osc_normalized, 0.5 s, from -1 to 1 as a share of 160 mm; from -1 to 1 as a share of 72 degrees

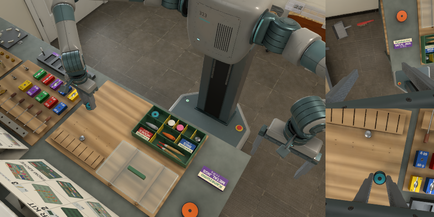R 583 -331 76, 0 0 -100, 1 -100 0, 37. L 493 421 259, 0 0 -100, 0 -100 0, 128. Base. Camera 975 352 1053, -46 -34 -82, -57 82 -1

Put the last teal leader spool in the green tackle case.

[-0.329, 0.657, 0.066, 0.000, 0.000, 0.000, 0.50, 0.000, 0.003, -0.001, 0.000, 0.000, 0.000, -1.00, 0.000, 0.000, 0.000]
